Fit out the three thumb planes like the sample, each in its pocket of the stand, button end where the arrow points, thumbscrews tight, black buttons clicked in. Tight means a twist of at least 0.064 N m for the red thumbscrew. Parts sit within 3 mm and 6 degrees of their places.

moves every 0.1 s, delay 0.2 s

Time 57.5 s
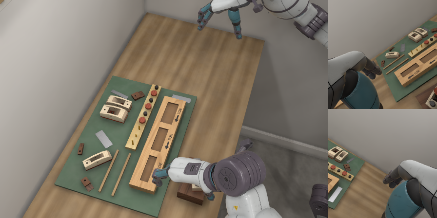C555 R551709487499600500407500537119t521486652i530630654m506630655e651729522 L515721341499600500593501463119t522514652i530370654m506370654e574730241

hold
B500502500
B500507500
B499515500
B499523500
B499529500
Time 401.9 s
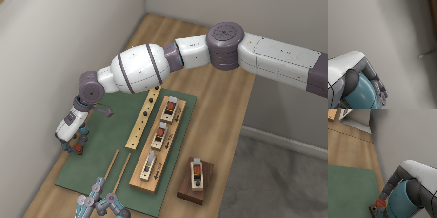C555 R422767399499600499421499438009t523539653i524579655m509556579e548687442 L466676322504482598600501496000t529446600i526440654m508446593e559747198

R500503501
R501505500
R501506500
R500505500
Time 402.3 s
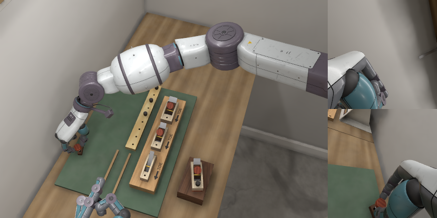C555 R422768399499600500421499438009t523538653i524579655m509556579e548687441 L466676322504482598600501496000t529446600i526440654m508446593e559747198

R499504501
R500504500
R500505500
R500505499
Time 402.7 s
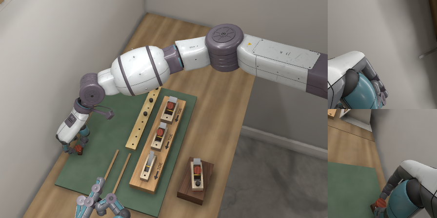C555 R422770400499600500421499438009t523538653i524579655m509556579e548689441 L466676322504482598600501496000t529446600i526440654m508446593e559747198

R500505500
R500505500
R500500500
hold
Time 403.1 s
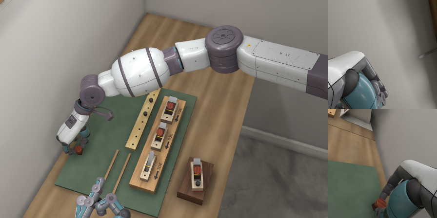C555 R422771400499600500421499438009t523538653i524579655m509556579e548690440 L466676322504482598600501496000t529446600i526440654m508446593e559747198

hold
hold
hold
hold
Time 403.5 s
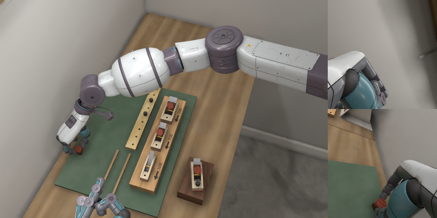C555 R422771400499600500421499438009t523538653i524579655m509556579e548689440 L466676322504482598600501496000t529446600i526440654m508446593e559747198

R500500500500505500500
R500501500501519500500
R501502502503529501500
R502502504505530503500
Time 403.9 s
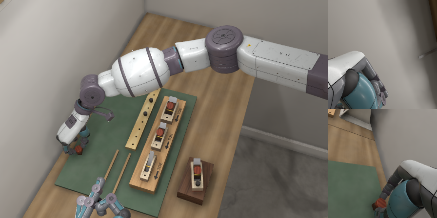C555 R422771400499600500418499443009t523538653i524579655m509556579e549687442 L466676322504482598600501496000t529446600i526440654m508446593e559747198

R503503504506530502500
R502502501502536501500
R499501498496545501500
R498501498494549502500
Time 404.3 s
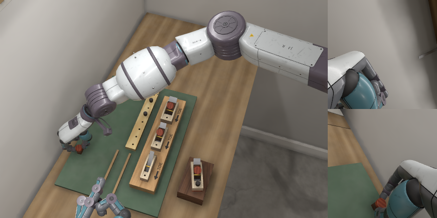C555 R423771401499600506401500483009t522538653i524579655m509556579e548677444 L466676322504482598600501496000t529446600i526440654m508446593e559747198

R499501499497546501500
R499501500500541500500
R499501499501539500500
R500501499502539500500
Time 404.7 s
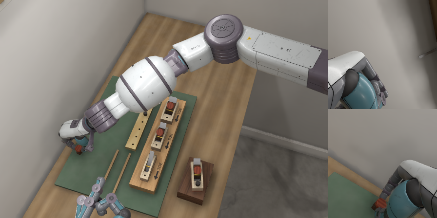C555 R423771400499600498414500551009t522538653i524579655m509556579e544682438 L466676322504482598600501496000t529446600i526440654m508446593e559747198

R501501500502540499500
R501501500501540499500
R501502499501539499500
R500502499501539499500
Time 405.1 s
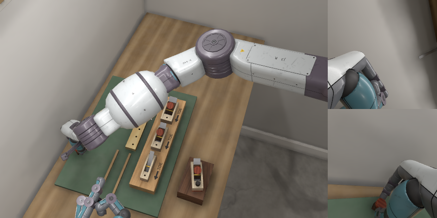C555 R423771400498600499448500586009t522538653i524579655m509556579e537687425 L466676322504482598600501496000t529446600i526440654m508446593e559747198

R500502498501539499500
R501502499501539499500
R502502498501530498500
R502502499501515498500
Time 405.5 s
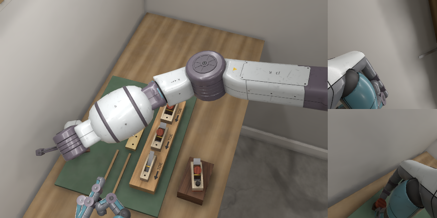C555 R423772400498600499501501600009t522538653i524579655m509556579e529691405 L466676322504482598600501496000t529446600i526440654m508446593e559747198

hold
hold
hold
R501501500t501506499i501494499
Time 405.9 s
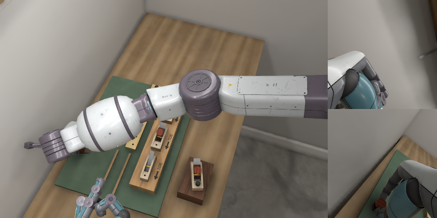C555 R423772400499600500521500598009t522538653i524579655m509556579e527692397 L466676322504482598600501496000t529446600i526440654m508446593e559747198

R502500500t499500500i500501500
Rt500499500
R501500500499497499500
R500500501499483499500t500499500i500501500e507495528
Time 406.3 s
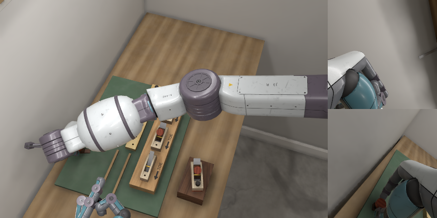C555 R423771400499600500521500598011t522537653i524580655m509556579e528692398 L466676322504482598600501496000t529446600i526440654m508446593e559747198

R500500501500467500500t500499500
R501501502500459500500i500501500
R501501501499457500500e523491556
R500500501499457500500t500499500m500500501
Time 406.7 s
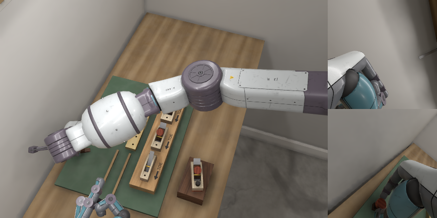C555 R423771400500600501490499600013t522536653i523582655m509556579e532690414 L466676322504482598600501496000t529446600i526440654m508446593e559747198

R500499500499457500500t500498500m500499507e524489547
R500502499498457500500m500500507
R500501500498456500500i499501500m500500507e523492539
R500500501498456500500m500499507
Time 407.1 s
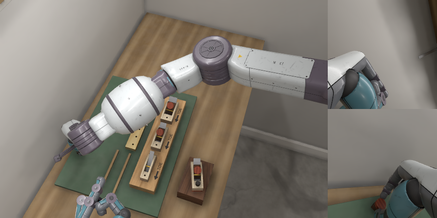C555 R423772400500600501430499571014t522534653i523582655m509555584e541686432 L466676322504482598600501496000t529446600i526440654m508446593e559747198

R500499501498457500500m500498505
R500500500498461500500m499499504e515493520
R500500500498465500500m499500503e508488513
R499500500498468500500
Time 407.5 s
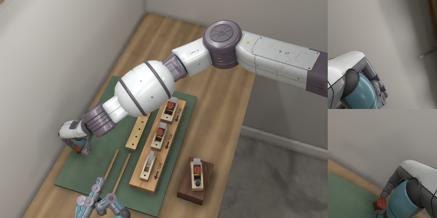C555 R423772400500600501402500519014t522534653i523583655m509554591e548683443 L466676322504482598600501496000t529446600i526440654m508446593e559747198

R499500500498471500500
R499500500498473501500
R499499500499473501500
R499499501499473500500
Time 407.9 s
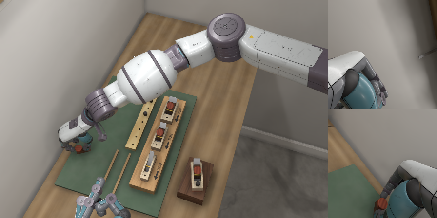C555 R423772399500600500402500482014t522534653i523583655m508554593e550682445 L466676322504482598600501496000t529446600i526440654m508446593e559747198

R499500499499473500500
R499500499499475500500e497526486
R500501499499483500500
hold
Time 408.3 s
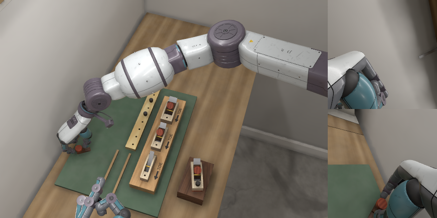C555 R423771400499600500416499447014t522534653i523583655m508554593e549691442 L466676322504482598600501496000t529446600i526440654m508446593e559747198

hold
hold
Rt499501500i500499500
Rt500504500i501495500
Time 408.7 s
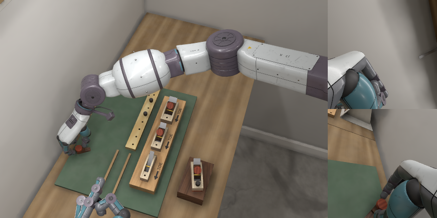C555 R423771400499600499421499438014t522534653i523583655m508554593e549693440 L466676322504482598600501496000t529446600i526440654m508446593e559747198

hold
Rt500504500i501495500
Rt500501500i500498500
Rt500506498i500493498m500500498
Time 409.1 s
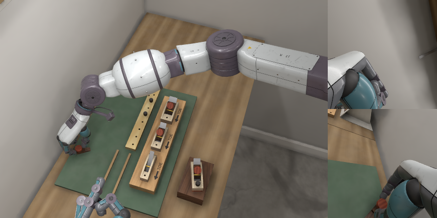C555 R423771400499600499421499438010t522536653i524580655m508554593e549693440 L466676322504482598600501496000t529446600i526440654m508446593e559747198

Rt501512497i501488496m501499496
Rt501513496i502487496
Rt501514496i502487496m500500496
Rm500500496
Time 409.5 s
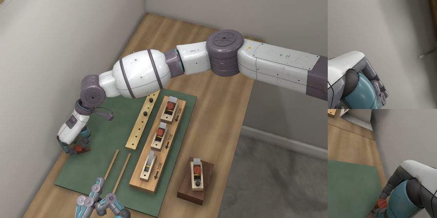C555 R423771400499600499421499438008t521537653i523578654m509553590e549693440 L466676322504482598600501496000t529446600i526440654m508446593e559747198

Rm500500496
Rt502513497m500500496
hold
Rm500500496
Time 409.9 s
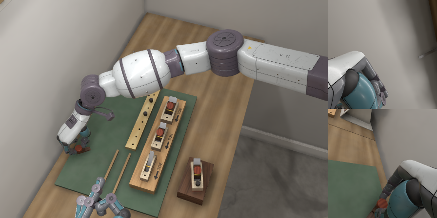C555 R423771400499600499421499438008t521538653i523578654m509553585e549693440 L466676322504482598600501496000t529446600i526440654m508446593e559747198

R500497500
R500493500m500500497
R502485501499501500500m500501498
R506480503497502500500
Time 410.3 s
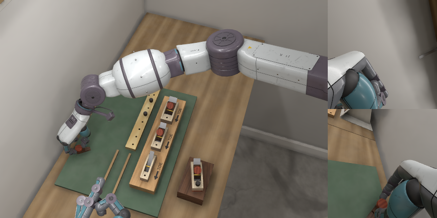C555 R423770400499600499421499438008t521537653i523578654m509554581e549692441 L466676322504482598600501496000t529446600i526440654m508446593e559747198

R513477507494506501500
R520476510490509502500m500502498 L501500501
R526475512487511503500 L502503507499501500500
R529474513485512503500 L503508514498501500500
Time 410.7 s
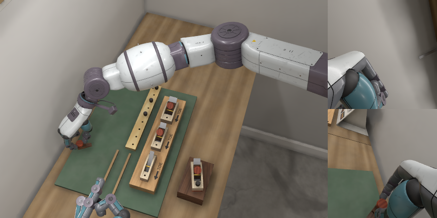C555 R427761401497600492417493445009t521537653i523578654m509555579e557690450 L466676322504482598600501496000t529446600i526440654m508446593e559747198

R530476513484513502500e544498536 L505516525497502501500
R529477513483513501500e543498533 L507522534495503501500
R529478513483513500500e542499529 L509526541494505501500
R529481513483512500500e542502525 L509530543494505501500
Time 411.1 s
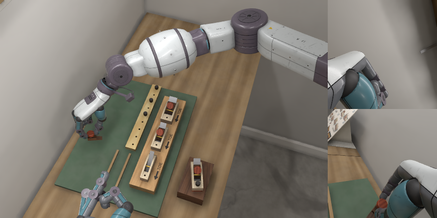C555 R439751406490596473409480463010t521537653i523578654m509556578e574688465 L468682331507487599600502493000t529446600i526440654m508446593e557750203

R529481513483512500500 L509532542494505501500
R529482513483512499500 L509533541494505501500
R530483513483511498500 L509534540494505501500
R529482512483511497500 L509534541495505500500
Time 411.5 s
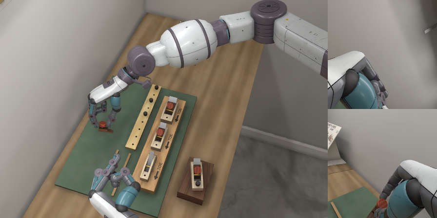C555 R451742410484587453404475485010t521537653i523578654m509556578e591688475 L472695349514495599599502486000t529446600i526440654m508446593e553754211

R529483512482510497500 L508536540495505500500
R529484512482510496500 L508536540495505501500
R529485513482509496500e537497511 L508538538495505501500
R528486512482509496500t503514497e536497509 L508538537496505500500
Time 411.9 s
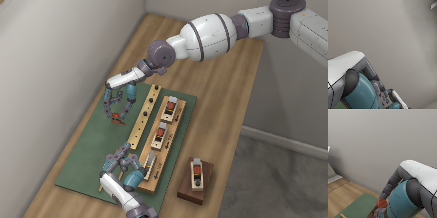C555 R462735415479574436403478506010t521537653i523578654m509556578e608688481 L476710366521502598598502479000t529446600i526440654m508446593e549757220

R528488511482508495500 L508537537496504500500
R529489511482508494500 L508533537496504500500
R528490511483507494500 L509526537497503500500
R526490511483506494500 L510516537498502500500
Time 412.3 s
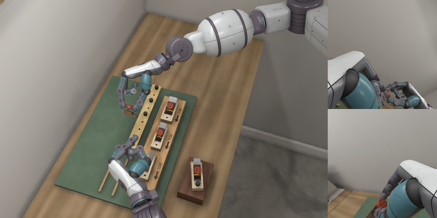C555 R474728419475558422403488522010t522538653i523578654m509556578e623687484 L479725381528507596596501472000t529446600i526440654m508446593e546760229

R521491508486504496500 L512508537
R515495506491503497500 L511503535
R507498502495501498500 L508500527
L505499518
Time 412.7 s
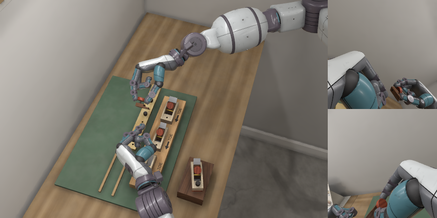C555 R483724422472544415405499531010t522538653i523578654m509556578e634687485 L484730396530508595595501470000t529446600i526440654m508446593e548765243

L502500508
hold
hold
hold
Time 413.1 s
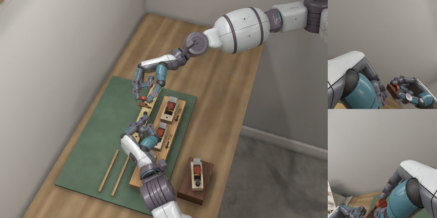C555 R483724423473543414405501531010t522538653i523578654m509556578e634688485 L485730401530508595595501470000t529446600i526440654m508446593e549768249

hold
L498495505
L495490509500500501500
L494486512
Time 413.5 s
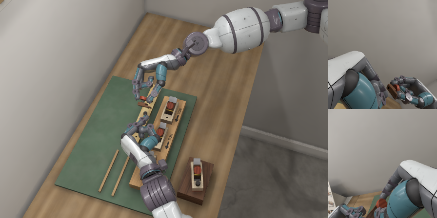C555 R483724423473543414405501531010t522538653i523578654m509556578e634688485 L485729402529509595596500470000t529446600i526440654m508446593e549768250

L495487511e491498514
L496486511e492498515
L497488510e494499514
L508498507e506504509
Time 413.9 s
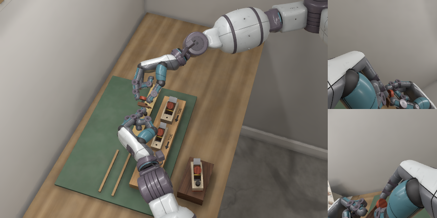C555 R483724423473543414405501531010t522538653i523578654m509556578e634688485 L483724406530509595595501470000t529446600i526440654m508446593e545767256

L519511504
L520521505
L512525509
L499526513
